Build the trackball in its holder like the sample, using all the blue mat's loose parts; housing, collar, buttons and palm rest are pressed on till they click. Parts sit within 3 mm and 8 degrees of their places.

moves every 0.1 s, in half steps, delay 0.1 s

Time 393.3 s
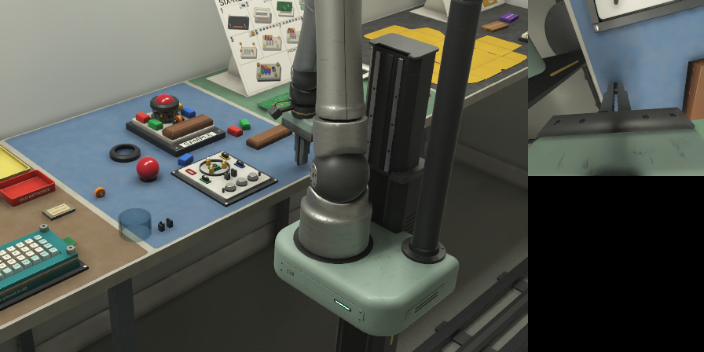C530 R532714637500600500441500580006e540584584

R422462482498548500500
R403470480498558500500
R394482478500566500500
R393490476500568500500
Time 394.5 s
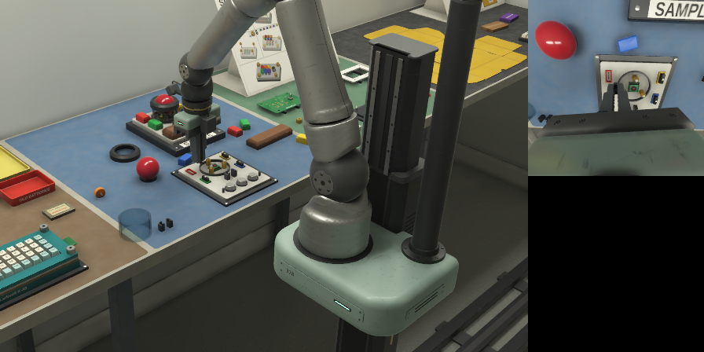C530 R469708623501600500565500576006e518586579

R485516497500510502500
R496510499
hold
hold
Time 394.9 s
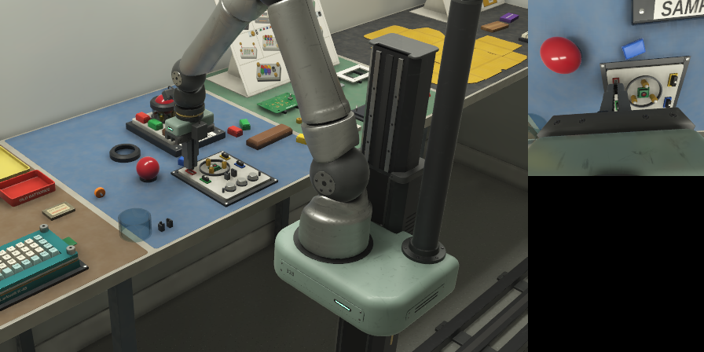C530 R466712623500600500571500571006e514588580

hold
R500504500
R500508502
R500508502
R500508500
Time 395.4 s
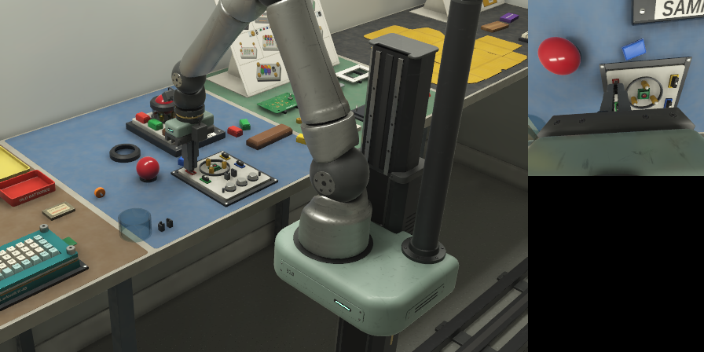C530 R466713623500600500571500571006e513589581

R500508500
R500506500
R500504500
R500504500
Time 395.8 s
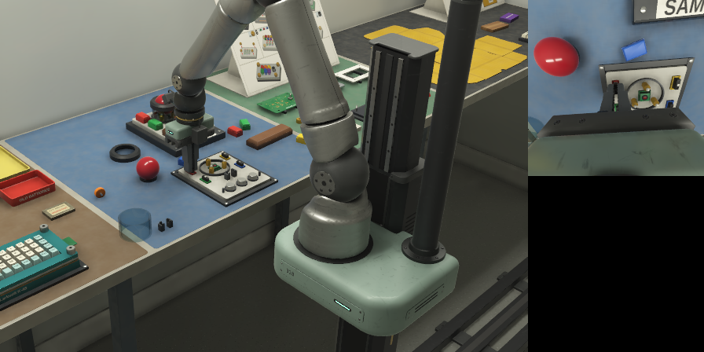C530 R466714623500600500571500571006e512589582

R500504500
hold
hold
R500500500500500500510
hold
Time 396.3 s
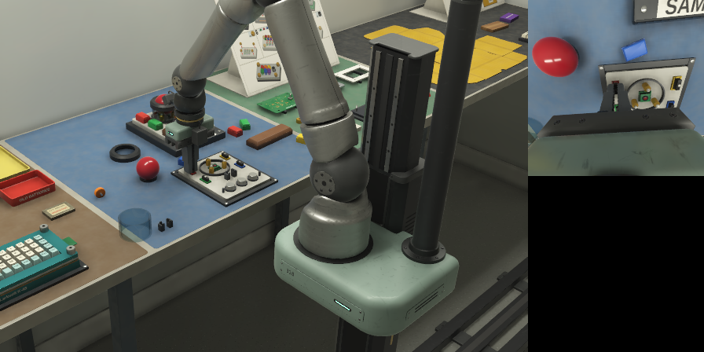C530 R466715623500600500571500571006e512589582

hold
hold
R500496500
R500488500
R500480502500502500500
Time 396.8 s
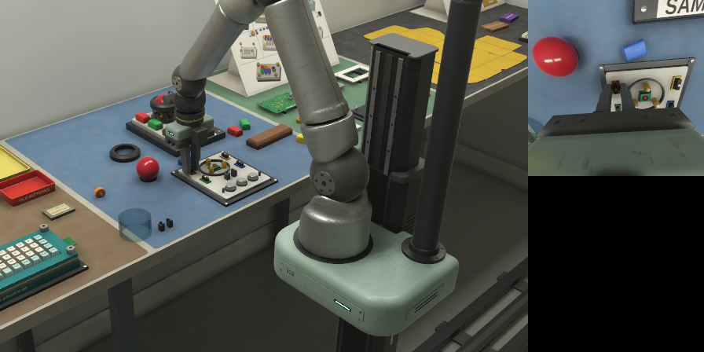C530 R466714623500600500571500571016e512589582

R503474503500504498500
R505472513500512498500
R513474530500522500500
R522484548500536500500
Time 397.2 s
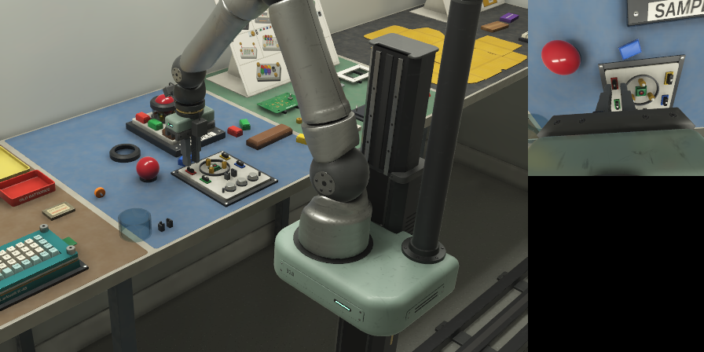C530 R467709624500600500574500567016e514588580

R528494565500550500500
R531502579500558500500
R535504586500564500500
R538506588500566500500e490520544
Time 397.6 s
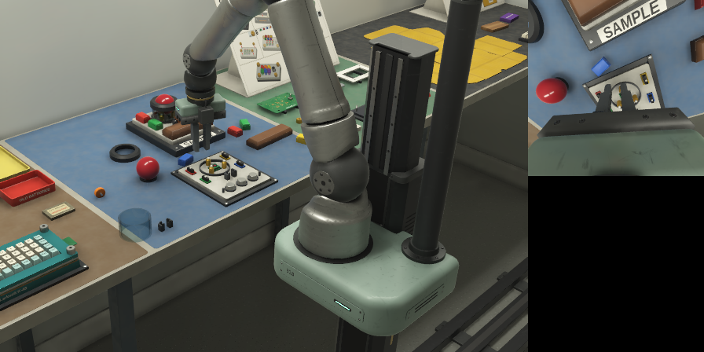C530 R473707638500600500593500537016e514589584

R538508590500568500500
R538508590500568500500
R536508588502566500500
R536506588502564500500
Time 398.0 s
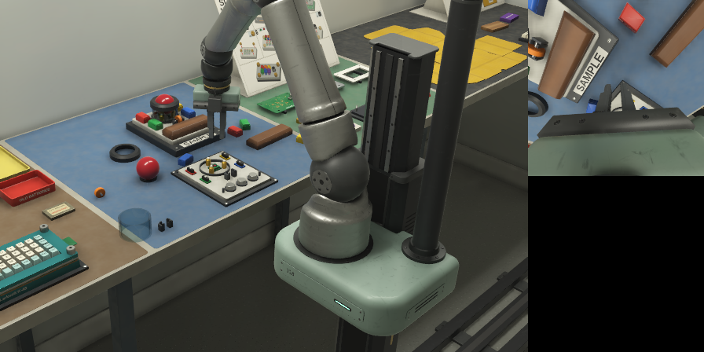C530 R481708658500600499599500486016e511594593

R534506582500562500500
R529508569500552500500
R523506554502540500500
R515504536502526500500
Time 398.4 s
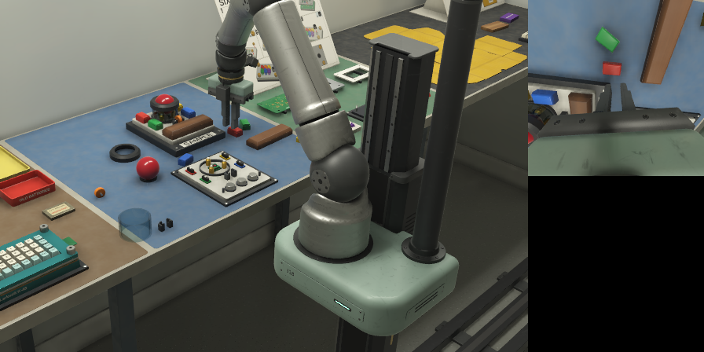C530 R488710676500600499582500443016e507602603

R509502519500514500500
R502502508500506500500
hold
hold
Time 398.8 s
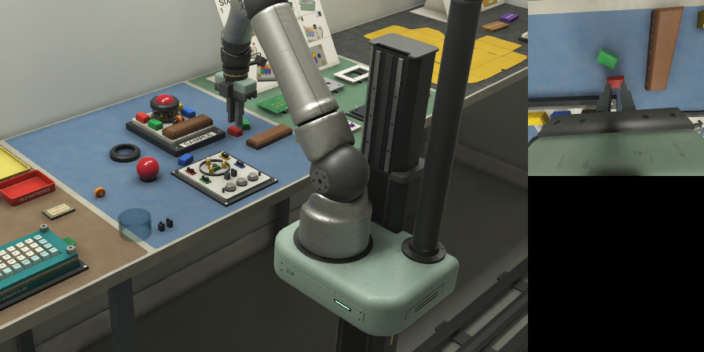C530 R491711681500600499573500432016e506604606

hold
R500500500500500500533
hold
hold
